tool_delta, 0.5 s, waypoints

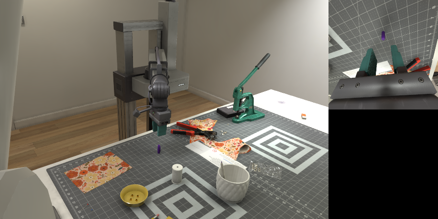R -7 544 983, 0 100 0, -47 0 88, 34. Base. Camera 663, 1 41 91, 100 -3 0

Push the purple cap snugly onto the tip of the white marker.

R500500599500500500500 B500500500
